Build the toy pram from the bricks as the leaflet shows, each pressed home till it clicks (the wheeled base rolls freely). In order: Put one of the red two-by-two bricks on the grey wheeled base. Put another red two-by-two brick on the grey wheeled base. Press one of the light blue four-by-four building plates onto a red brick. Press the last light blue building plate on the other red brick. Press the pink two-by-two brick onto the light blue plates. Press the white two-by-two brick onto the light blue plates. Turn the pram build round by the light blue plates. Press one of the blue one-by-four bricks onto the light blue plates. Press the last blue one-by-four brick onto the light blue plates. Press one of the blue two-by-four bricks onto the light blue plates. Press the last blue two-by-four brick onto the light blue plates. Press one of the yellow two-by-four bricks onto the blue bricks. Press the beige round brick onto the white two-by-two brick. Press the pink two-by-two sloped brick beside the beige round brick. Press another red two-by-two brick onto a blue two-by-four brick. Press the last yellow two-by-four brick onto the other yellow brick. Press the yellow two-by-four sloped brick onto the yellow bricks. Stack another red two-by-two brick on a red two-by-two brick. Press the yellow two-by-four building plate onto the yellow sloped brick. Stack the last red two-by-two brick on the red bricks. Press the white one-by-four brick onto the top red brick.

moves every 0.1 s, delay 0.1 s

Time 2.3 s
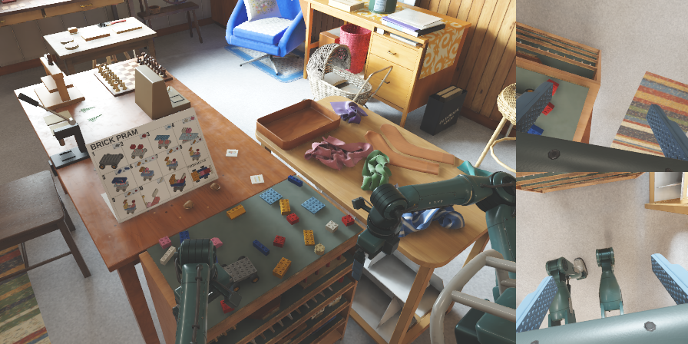C539 R571704405500600500575500566110e642661424 L470706369500600499425499434110e479661296

hold
R500498500 L500498500
R500494500e500494500 L500494500e500494500
R500489500e500488500 L500489500e500488500
R500484500e500483500 L500484500e500483500
R500479500e500480500 L500479500e500480500
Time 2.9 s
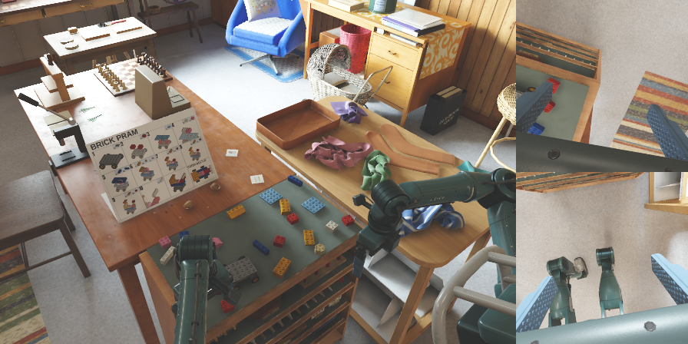C539 R571698405500600500575500566110e642656424 L470700369500600499425499434110e479657296

R500474500e499478500 L500474500e501478501
R500475500e499478500 L500475500e501478501
R500479500e500479500 L500479500e500479500
R500479500e500478500 L500479500e500479500
R500478500e500478500 L500478500e500479500
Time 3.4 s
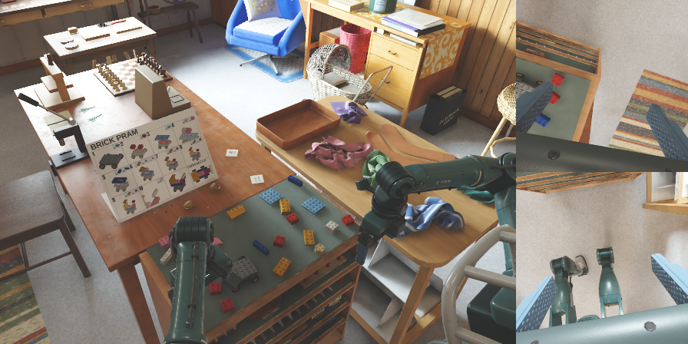C539 R571686405500600500575500566110e642644424 L470689369500600499425499434110e479645296

R500478500e500478500 L500478500e500478500
R500479500e500479500 L500479500e500478500
R500479500e500479500 L500479500e500479500
R500480500e500479500 L500480500e500479500
R500479500e500479500 L500479500e500479500
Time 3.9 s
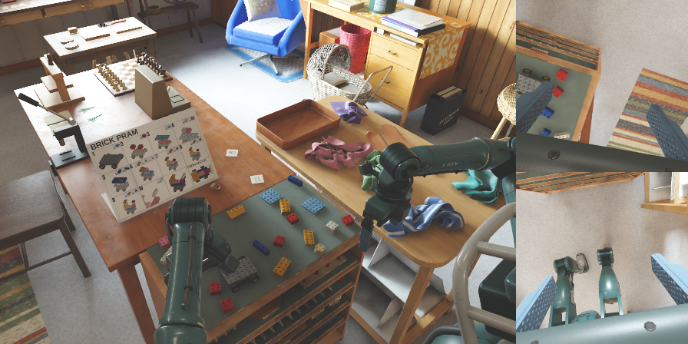C539 R571675405500600500575500566110e642632424 L470677369500600499425499434110e479633296

R500479500e500479500 L500479500e500479500
R500480500e500480500 L500480500e500480500
R500481500e500480500 L500481500e500480500
R500481500e500480500 L500481500e500480500
R500480500e500480500 L500480500e500480500
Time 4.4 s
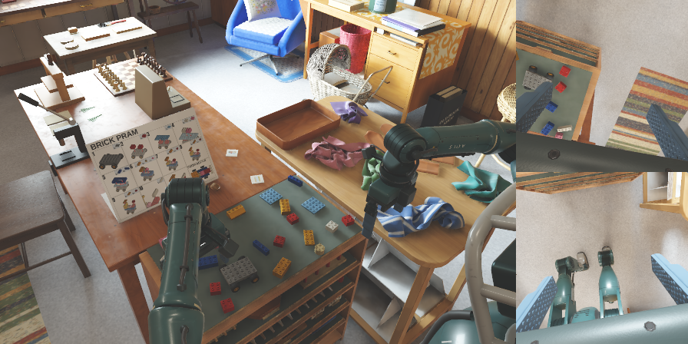C539 R571662405500600500575500566110e642621424 L470665369500600499425499434110e479622296

R500480500e500480500 L500480500e500480500
R500483500e500481501 L500483500e499481499
R500488500e500484501 L500488500e499484499
R500494500e500491500 L500494500e499491499
hold
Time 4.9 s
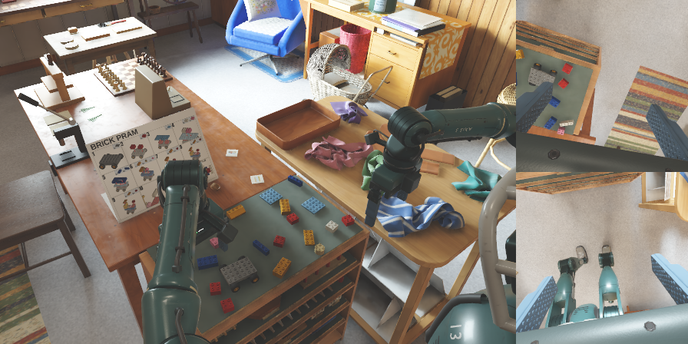C539 R571656405500600500575500566110e642612424 L470658369500600499425499434110e479613296

hold
hold
hold
hold
B502499503
B507497512
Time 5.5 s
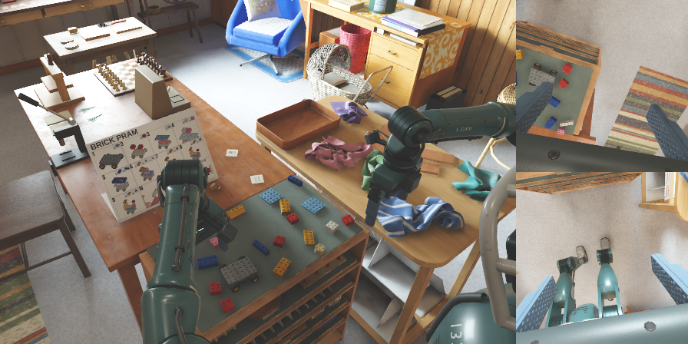C539 R570656405500600500575500567110e642612424 L470658369500600499425499434110e479613296

B514495523
B522493535
B529490545
B535488555
B539487562
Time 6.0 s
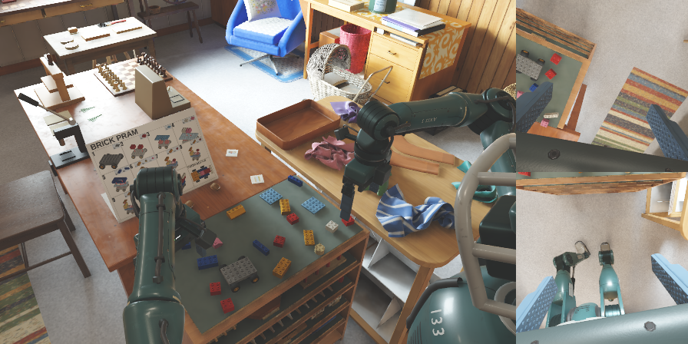C539 R551656412500600500564500577110e619612441 L457658362500600499435499424110e476613291

B543486569
B546486574
R499500500 B548486576
B549485577
B549485577
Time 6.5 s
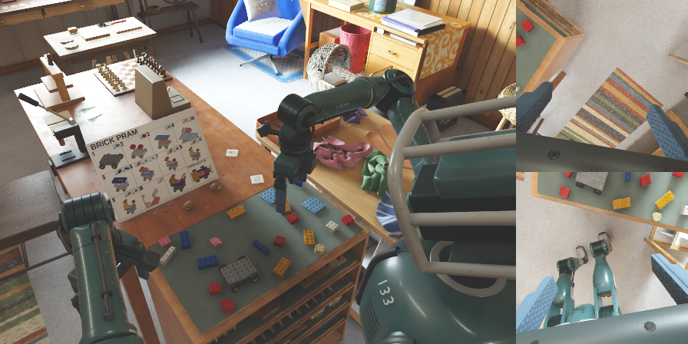C539 R506656417500600500538500592110e568612464 L432658341500600499462499408110e472613280

B547485576
B545486572
B541487565
B536489557
B530490549
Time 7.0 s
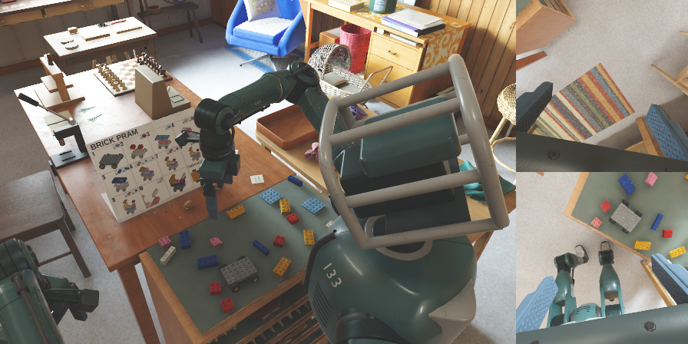C539 R473656412501600500516500599110e516612472 L418658321500600499484499401110e471613270

B524492539
B517494528
B510496517
hold
hold
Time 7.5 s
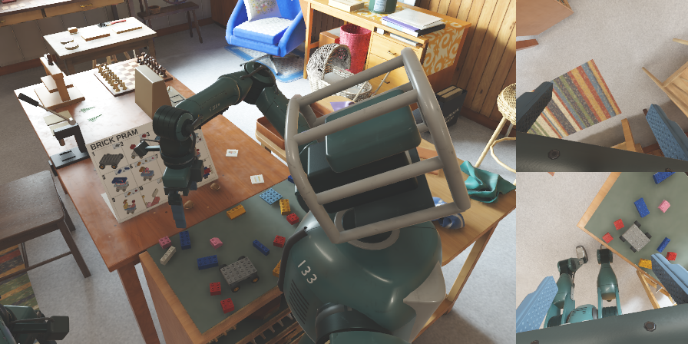C539 R460656408501600500507500600110e498612472 L414658312500600499493499400110e472613266

hold
hold
hold
hold
L500503503501499499500
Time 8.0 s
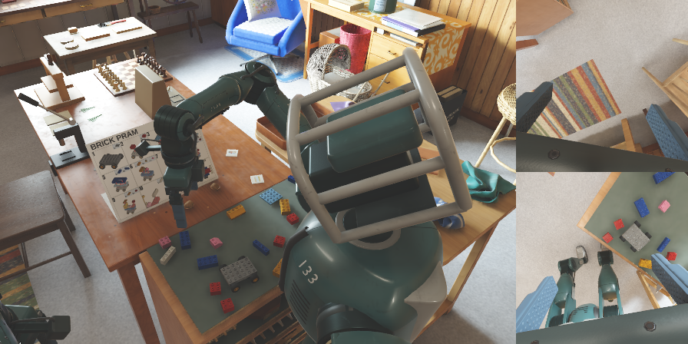C539 R461656408500600500507500600110e498612472 L414658312500600499493499400110e472613266

L500509508503498498500
L499517515505496497500
L499524521507494495500
L500531527510492493500e487524508
L502536533512490490500e487533508
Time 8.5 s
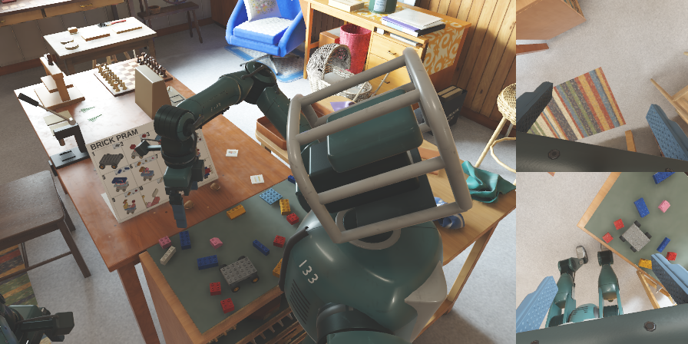C539 R461656408500600500507500600110e498612472 L414668322508599511502511401110e468620269

L504541538513488488500e487535511
L506545542514486486500e488538513
L509547544514483484500e491542512
Re500499500 L512548544514481481500e494547512
L515547543514480480500e497548511
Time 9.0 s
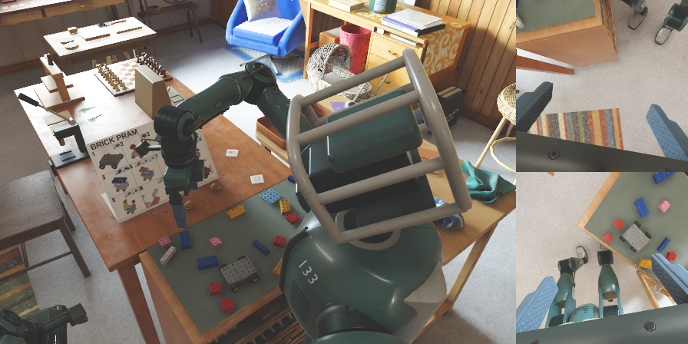C539 R461656408500600500507500600110e498612472 L418693344527588540536529411110e462642276

L516545542513480478500e502550512
L516542538512479477500e504548512
L517540535510479477500e508546510
L516536530509481478500e511542509
L515532525507483479500e512538509
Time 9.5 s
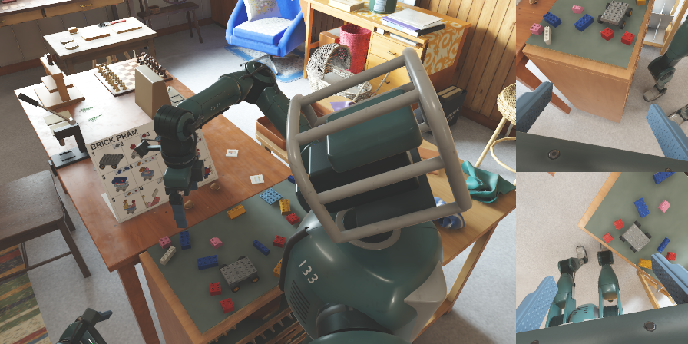C539 R461656408500600500507500600110e498612472 L428717366538559571580518442110e465667282

L513528521506484481500e512533507
L510523516504487484500e512526505
L508517511503490487500
L506511507502494492500
L503506503501497496500
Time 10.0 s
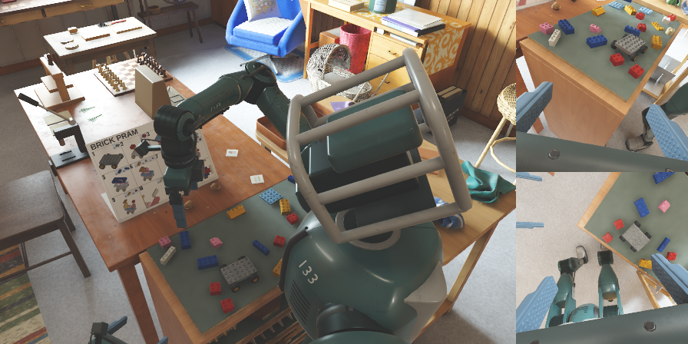C539 R461656408500600500507500600110e498612472 L433727373536546581591500459110e470680285

hold
hold
R503514500500504500460 L500500500
R506531500500508500460
R508545501500513500460
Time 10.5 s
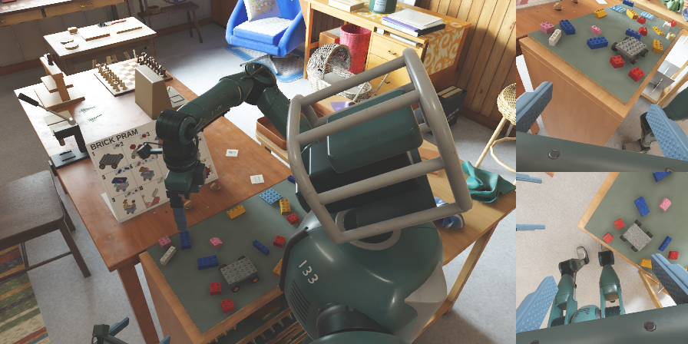C539 R462662408500600500512500599101e498615473 L433727373536545581591500460110e470680285

R509553501500517500460e501518509
R511559501500520500460e500519507
R511560501500522500460e498520505
R511560501499523500500e498522505
R511559501499524500500
